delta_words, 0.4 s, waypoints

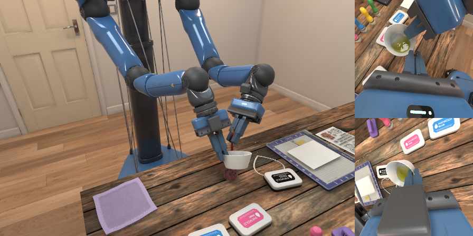R 111 428 533, 31 84 -44, -94 21 -27, 5. L 153 420 600, -47 68 -56, -70 10 71, 6. Camera 558, -2 49 87, 100 4 0

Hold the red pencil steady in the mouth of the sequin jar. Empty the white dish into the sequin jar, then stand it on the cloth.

R right 3 away 1 tipnear 1 ccw 2 close 4 L right 0 tipaway 0 close 6
